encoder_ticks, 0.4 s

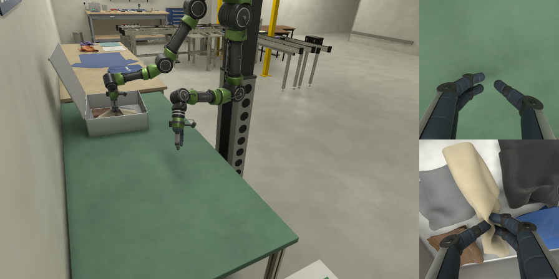R joints 6 27 55 -39 -89 -78, 597 -346 71, 0 0 -100, 26 97 0, 0, tips 0 -5 141, 12 8 145, -12 9 145. L joints 9 -11 114 -31 -76 -129, 419 332 137, 0 0 -100, 50 87 0, 16, tips 0 17 146, 12 -16 147, -12 -16 147. Torso joints 758. Base. Camera 812 1345 817, -42 -75 -51, -88 46 4
2118,2351,2676,1601,1034,1160,0,0,-5,141,12,8,145,-12,9,145,2154,1918,3343,1696,1181,582,16,0,17,146,12,-16,147,-12,-16,147,758,0,0,2048

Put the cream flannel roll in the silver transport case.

2113,2368,2608,1601,1071,1197,0,0,9,133,12,-6,138,-12,-6,137,2154,1918,3342,1696,1181,582,16,0,17,146,12,-16,147,-12,-16,147,758,0,0,2048
